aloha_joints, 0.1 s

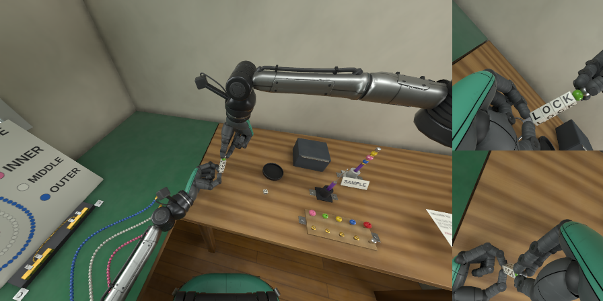R joints 107 28 -97 100 90 -82 101, 460 4 944, -42 31 -85, 77 -37 -51, 2, tips 16 37 124, 24 51 126, 6 56 126, -10 41 57, -21 41 52. L joints -10 13 -16 112 93 -18 5, 452 13 857, 26 -97 0, -97 -26 1, 0, tips 18 -36 106, 19 -55 108, 7 -44 67, -10 -42 59, -22 -41 54. Torso joints 229. Base. Head 0 38. Camera 147 0 1281, 69 0 -72, 0 -100 0
[-0.172, 0.232, -0.277, 1.959, 1.626, -0.322, 0.079, 0.00, 0.018, -0.036, 0.106, 0.019, -0.055, 0.108, 0.007, -0.044, 0.067, -0.010, -0.042, 0.059, -0.022, -0.041, 0.054, 1.865, 0.488, -1.697, 1.745, 1.575, -1.425, 1.761, 0.02, 0.016, 0.037, 0.124, 0.024, 0.051, 0.126, 0.006, 0.056, 0.126, -0.010, 0.041, 0.057, -0.021, 0.041, 0.052, 0.229, 0.000, 0.000, 0.000, 0.001, 0.663]

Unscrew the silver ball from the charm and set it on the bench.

[-0.171, 0.232, -0.279, 1.960, 1.623, -0.320, 0.081, 0.00, 0.018, -0.039, 0.104, 0.019, -0.053, 0.108, 0.007, -0.044, 0.067, -0.010, -0.042, 0.059, -0.021, -0.041, 0.054, 1.844, 0.507, -1.680, 1.742, 1.566, -1.336, 1.284, 0.00, 0.016, 0.048, 0.120, 0.023, 0.046, 0.123, 0.006, 0.049, 0.122, -0.010, 0.042, 0.056, -0.021, 0.042, 0.051, 0.230, 0.000, 0.000, 0.000, 0.002, 0.663]
